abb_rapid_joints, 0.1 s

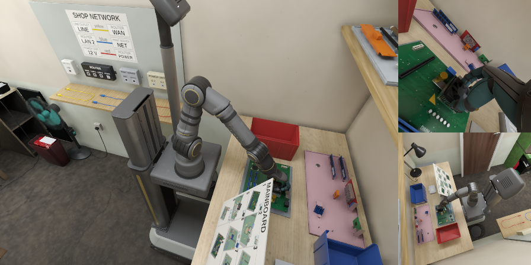R joints -70 6 -75 133 34 10 -32, 453 -8 72, 0 -1 -100, 100 -4 0, 45, tips 12 11 105, 20 69 106, 5 69 105. Torso joints 533. Base. Camera 313 -545 839, -25 68 -69, 95 32 -3
MoveAbsJ [-70.0,6.1,-74.5,132.9,34.1,10.1,-32.0], vmax, fine, tool0;
g_MoveTo 45.5;
Set_thumb [12.5,10.9,104.7];
Set_index [19.9,68.9,105.7];
Set_middle [5.1,69.0,105.4];
Set_torso [533.2];
Set_base [0.0,0.0,0.0];

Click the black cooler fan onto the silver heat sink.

MoveAbsJ [-70.3,6.1,-74.9,132.7,33.9,10.4,-31.8], vmax, fine, tool0;
g_MoveTo 46.7;
Set_thumb [12.5,10.5,104.6];
Set_index [19.6,69.2,105.3];
Set_middle [5.0,69.4,105.2];
